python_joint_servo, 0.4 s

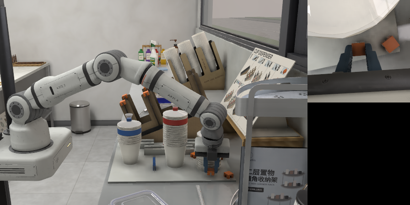R joints 17 60 59 19 66 -110, 745 -137 40, 3 31 -95, 100 -10 0, 23. Torso joints 556. Camera 602 -1214 573, -5 96 -26, 100 5 -1
arm.servo_j([0.295, 1.042, 1.025, 0.339, 1.158, -1.920])
arm.gripper.move(0.023)
torso.move(0.556)

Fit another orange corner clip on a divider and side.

arm.servo_j([0.319, 0.921, 1.040, 0.323, 1.267, -1.905])
arm.gripper.move(0.000)
